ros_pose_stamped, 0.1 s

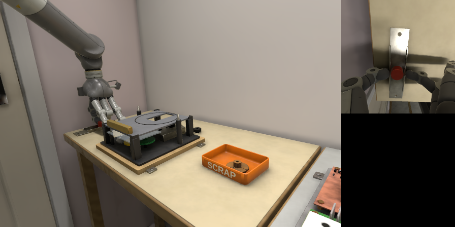R 584 261 813, -1 -2 -100, -21 -98 2, 37, tips 0 -33 158, 30 122 159, 0 28 160, -30 125 157. Camera 138 -383 1028, 79 56 -25, 57 -82 -7
pose: {position: {x: 0.5840, y: 0.2614, z: 0.8131}, orientation: {x: 0.994, y: -0.107, z: -0.002, w: 0.009}}
gripper: {position: 0.0374}
thumb: {thumb_x: 0.0000, thumb_y: -0.0326, thumb_z: 0.1583}
index: {index_x: 0.0303, index_y: 0.1221, index_z: 0.1594}
middle: {middle_x: 0.0000, middle_y: 0.0281, middle_z: 0.1602}
ring: {ring_x: -0.0303, ring_y: 0.1246, ring_z: 0.1569}

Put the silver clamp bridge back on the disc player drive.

gripper: {position: 0.0184}
thumb: {thumb_x: 0.0000, thumb_y: -0.0286, thumb_z: 0.1580}
index: {index_x: 0.0303, index_y: 0.1250, index_z: 0.1566}
middle: {middle_x: 0.0000, middle_y: 0.0229, middle_z: 0.1598}
ring: {ring_x: -0.0303, ring_y: 0.1249, ring_z: 0.1566}
